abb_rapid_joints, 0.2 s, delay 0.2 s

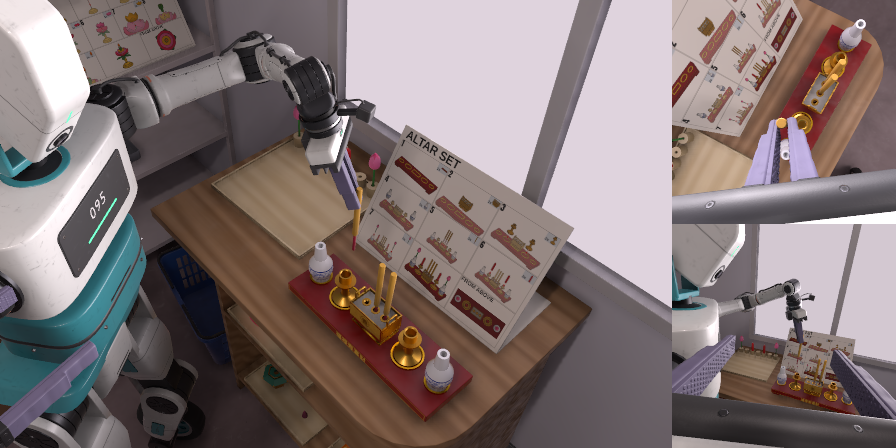R joints 2 47 72 132 -34 89 -8, 221 -259 481, 37 92 -7, 92 -38 -4, 128. L joints 94 44 -69 103 82 -103 55, 517 213 293, 31 1 -95, -2 -100 -2, 11. Torso joints 397. Camera 629 -614 1089, -12 68 -72, 98 18 0
T_ROB_R: MoveAbsJ [1.9,47.5,72.3,132.0,-34.2,89.0,-7.6], vmax, fine, tool0;
T_ROB_R: g_MoveTo 128.0;
T_ROB_L: MoveAbsJ [93.8,44.2,-69.3,103.0,81.9,-102.8,54.6], vmax, fine, tool0;
T_ROB_L: g_MoveTo 10.9;
Set_torso [396.6];

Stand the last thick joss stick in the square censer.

T_ROB_L: MoveAbsJ [91.6,34.1,-73.3,94.8,78.1,-96.2,48.6], vmax, fine, tool0;
T_ROB_L: g_MoveTo 8.3;
